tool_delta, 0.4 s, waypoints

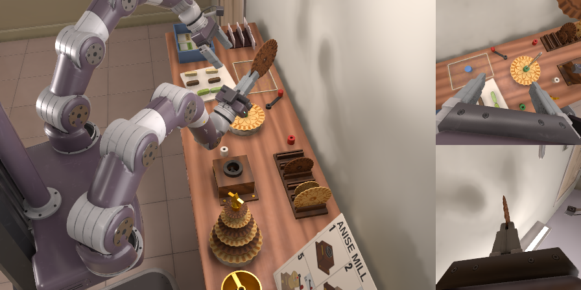R 81 750 976, 60 -47 64, -75 -7 66, 4. L -7 809 1168, 57 81 -12, -32 8 -94, 94. Base. Camera 1035, -2 73 68, 100 3 0

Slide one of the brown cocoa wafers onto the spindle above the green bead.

R505509508480500472503 L500500500 B500500500
